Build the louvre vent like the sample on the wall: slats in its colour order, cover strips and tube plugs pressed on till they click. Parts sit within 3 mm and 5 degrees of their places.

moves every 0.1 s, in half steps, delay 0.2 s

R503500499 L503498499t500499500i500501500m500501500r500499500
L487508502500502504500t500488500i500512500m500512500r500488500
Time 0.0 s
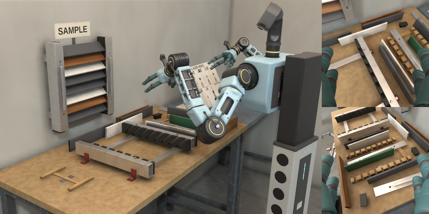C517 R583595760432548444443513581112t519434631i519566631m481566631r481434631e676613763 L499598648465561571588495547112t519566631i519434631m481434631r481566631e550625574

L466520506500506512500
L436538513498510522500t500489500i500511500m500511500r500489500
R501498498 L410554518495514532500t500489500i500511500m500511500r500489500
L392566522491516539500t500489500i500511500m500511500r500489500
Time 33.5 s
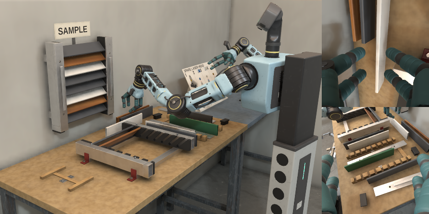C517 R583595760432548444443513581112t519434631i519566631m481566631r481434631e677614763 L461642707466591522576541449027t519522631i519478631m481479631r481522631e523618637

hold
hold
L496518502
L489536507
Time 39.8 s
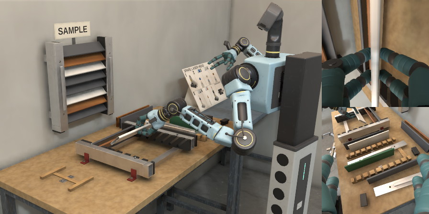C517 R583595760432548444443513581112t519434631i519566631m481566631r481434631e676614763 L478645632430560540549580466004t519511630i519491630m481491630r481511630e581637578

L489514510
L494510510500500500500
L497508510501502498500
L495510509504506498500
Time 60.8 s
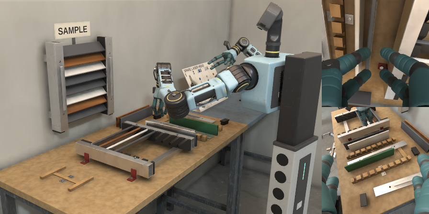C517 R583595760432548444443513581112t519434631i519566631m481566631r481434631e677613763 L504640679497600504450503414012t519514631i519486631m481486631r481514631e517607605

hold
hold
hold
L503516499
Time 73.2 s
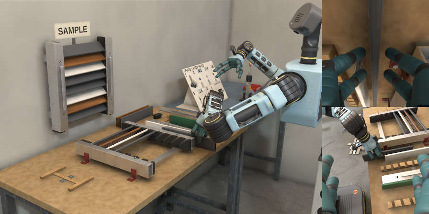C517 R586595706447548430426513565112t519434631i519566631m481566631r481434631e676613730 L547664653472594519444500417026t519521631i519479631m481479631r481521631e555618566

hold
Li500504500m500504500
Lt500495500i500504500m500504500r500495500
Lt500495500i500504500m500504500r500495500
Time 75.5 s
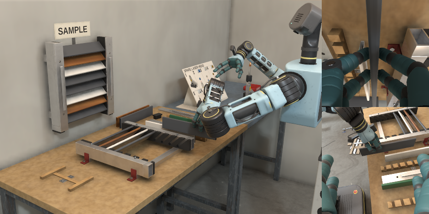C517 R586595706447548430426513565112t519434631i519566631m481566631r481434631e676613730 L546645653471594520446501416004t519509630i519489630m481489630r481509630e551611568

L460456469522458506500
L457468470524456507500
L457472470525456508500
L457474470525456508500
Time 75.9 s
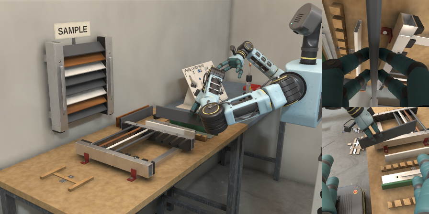C517 R586595706447548430426513565112t519434631i519566631m481566631r481434631e676613730 L540634649465591523462509408004t519509630i519489630m481489630r481509630e551609564

L457476470525456508500
L459478471524456507500
L459482471524456507500
L459486471524456507500
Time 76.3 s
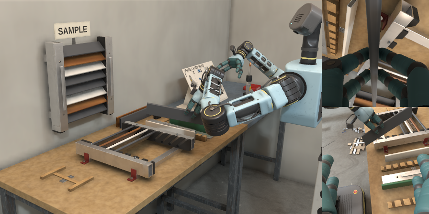C517 R586595706447548430426513565112t519434631i519566631m481566631r481434631e676613730 L533630645455586526485521403004t519509630i519489630m481489630r481509630e552609558

L459490471525456508500
L459494471525456508500
L459498471525456508500
L459502471525456508500
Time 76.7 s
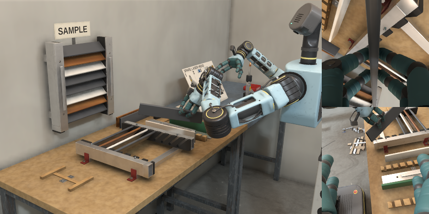C517 R586595706447548430426513565112t519434631i519566631m481566631r481434631e676613730 L526628641446581525507534406004t519509630i519489630m481489630r481509630e553610554

L459506471524456507500
L459510471524456507500
L458514473524456507500
L458518473525456508500t500482491
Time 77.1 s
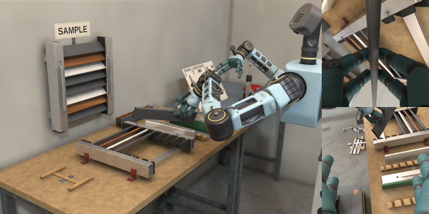C517 R586595706447548430426513565112t519434631i519566631m481566631r481434631e676613730 L519628636438575522527546416004t519509630i519489630m481489630r481509630e554611551

L458520473525456508500
L459522471525456508500
L459524471524456507500
L461524472523456509500e506512501
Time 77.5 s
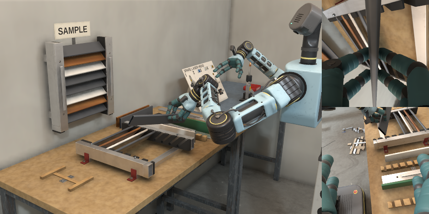C517 R586595706447548430426513565112t519434631i519566631m481566631r481434631e676613730 L512631632431571516544558432004t519509630i519489630m481489630r481509630e556614550

L462530475521458508500
L467538478519464507500
L477548484514474504500
L487552490
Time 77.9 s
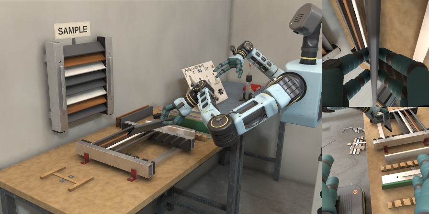C517 R586595706447548430426513565112t519434631i519566631m481566631r481434631e676613730 L505636628426566507556567451004t519509630i519489630m481489630r481509630e557616550

L497542493503494502500
hold
hold
hold
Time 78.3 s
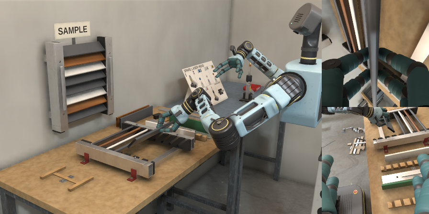C517 R586595706447548430426513565112t519434631i519566631m481566631r481434631e676613730 L503643626424565504559570460004t519509630i519489630m481489630r481509630e559618550

hold
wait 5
L498506503501500505500
L491514507502500508500
L488520509502500508500
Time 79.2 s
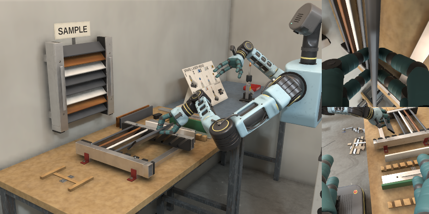C517 R586595706447548430426513565112t519434631i519566631m481566631r481434631e676613730 L503644626424565504558571460004t519509630i519489630m481489630r481509630e559619550

L485520510t500483492m500530482
L487518511
L489516510
L494512510
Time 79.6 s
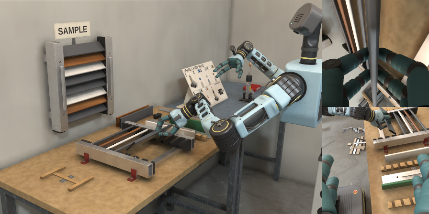C517 R586595706447548430426513565112t519434631i519566631m481566631r481434631e676613730 L500647628422562504556573461004t519509630i519489630m481489630r481509630e559620551

L497508510502502501500
L496508507504504498500
L492510505507508497500
L485516505507508497500
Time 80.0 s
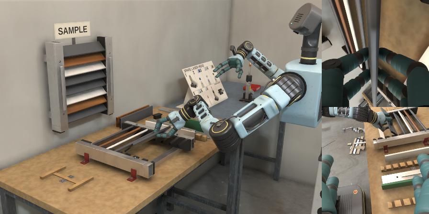C517 R586595706447548430426513565112t519434631i519566631m481566631r481434631e676613730 L499649630422562505556573461004t519509630i519489630m481489630r481509630e560621552

L479522508
L470532515
L467538520
L467540520
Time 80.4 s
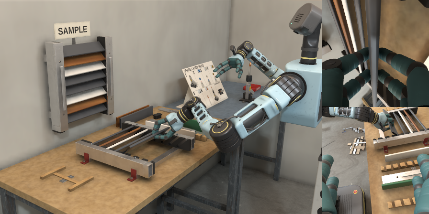C517 R586595706447548430426513565112t519434631i519566631m481566631r481434631e676613730 L496652631423563510556573461004t519509630i519489630m481489630r481509630e560622553

L470534519
L476528513500500500500
L481522512
hold
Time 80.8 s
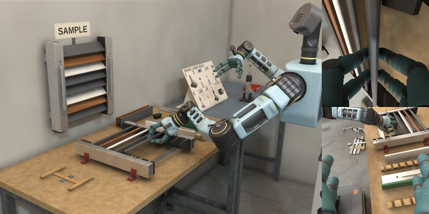C517 R586595706447548430426513565112t519434631i519566631m481566631r481434631e676613730 L491658634423563510556573461004t519509630i519489630m481489630r481509630e560623557

L495506504
hold
hold
hold
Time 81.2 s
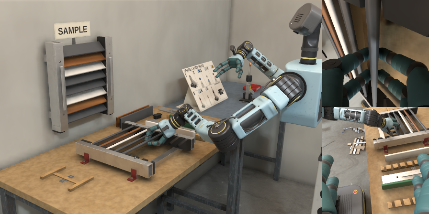C517 R586595706447548430426513565112t519434631i519566631m481566631r481434631e676613730 L489661636424564510556573461004t519509630i519489630m481489630r481509630e560624559

Lt500491496i500516492m500516492r500484492
Lt500501500i500501500m500501500r500501500
Lt500502500i500498500m500498500r500502500
Lt500504500i500496500m500496500r500504500
Lt500506500i500493500m500493500r500507500
Lt500507500i500493500r500508500
Li500496500m500497500r500505500
Lm500499500
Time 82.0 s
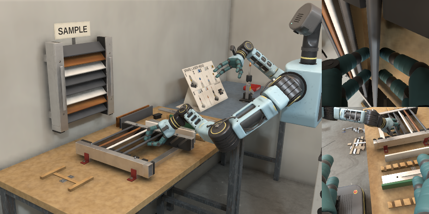C517 R586595706447548430426513565112t519434631i519566631m481566631r481434631e676613730 L489661636423564510556573461015t519515630i519484631m481484631r481515631e560624559

L511490493
L524472484
L541452473t500502500i500498500m500497500r500503500
L555432466501498498500e498476452
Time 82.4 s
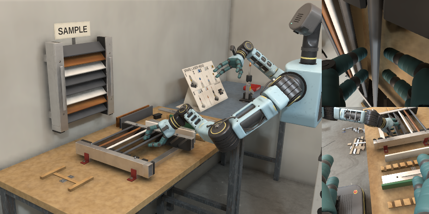C517 R586595706447548430426513565112t519434631i519566631m481566631r481434631e676613730 L489660636423564510556573461022t519519630i519481631m481482631r481518631e560624558

L560426473506492494500r500502500
L558428493513484489500
L550438518521474485500
L540450538525468482500
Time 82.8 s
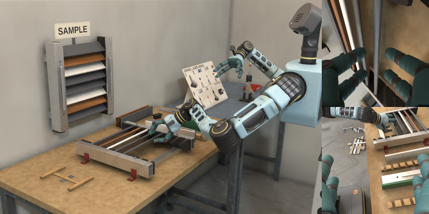C517 R586595706447548430425513565112t519434631i519566631m481566631r481434631e676613730 L497650631424564510557573463025t519521630i519480631m481479631r481521631e560621552

L531458549527466481500
L528464554528466480500
L527464553528466480500
L527466553528464480500
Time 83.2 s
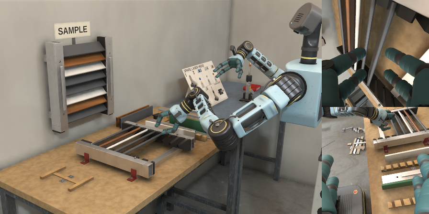C517 R586595706447548430426513565112t519434631i519566631m481566631r481434631e676613730 L504643637429570507569571483026t519521630i519479631m481479631r481521631e559623562

L527470553528464480500
L527474553528464480500
L526478555528466480500
L525484552528466480500e506496569
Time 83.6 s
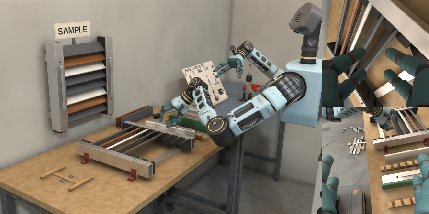C517 R586595706447548430426513565112t519434631i519566631m481566631r481434631e676613730 L508638645437577505577563508026t519521630i519479631m481479631r481521631e559624574

L525488552528466480500e508494565
L525494552528464480500
L525498552528464480500
L525502552530466481500
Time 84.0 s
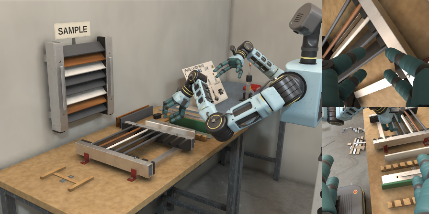C517 R586595706447548430426513565112t519434631i519566631m481566631r481434631e676613730 L512636654445583506580551532026t519521630i519479631m481479631r481521631e560623585

L525508552530466481500
L526512550530466481500
L526516550528466480500
L526518550528464480500
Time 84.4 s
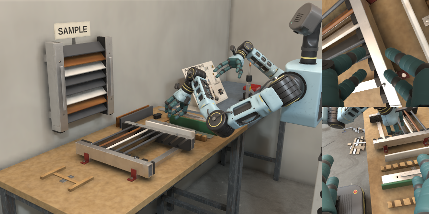C517 R586595706447548430426513565112t519434631i519566631m481566631r481434631e676613730 L515636663453588510576535554026t519521630i519479631m481479631r481521631e564624594

L525518552528464480500
L525520552528466480500
L523518547527468481500
L520516540526472483500
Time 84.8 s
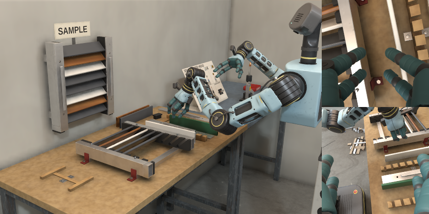C517 R586595706447548430426513565112t519434631i519566631m481566631r481434631e676613730 L520639671461591515567517572026t519521630i519479631m481479631r481521631e568624601

L515512530519478488500
L510506518
L505502508507494497500
hold
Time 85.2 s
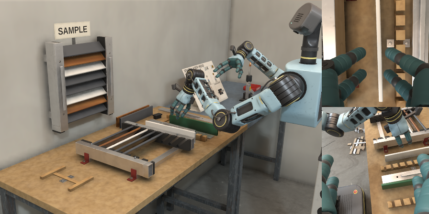C517 R586595706447548430426513565112t519434631i519566631m481566631r481434631e676613730 L523642678466592521556502583026t519521630i519479631m481479631r481521631e571625604

hold
hold
hold
hold
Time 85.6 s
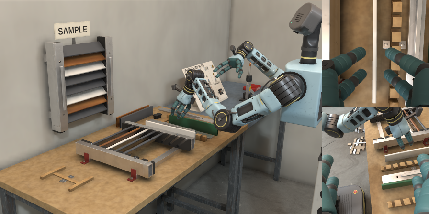C517 R586595706447548430426513565112t519434631i519566631m481566631r481434631e676613730 L523642679467592522555500583026t519521630i519479631m481479631r481521631e572625604

L500500496
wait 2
L494516499
L488534504
L482556508
L477568512
L480570509500500500500
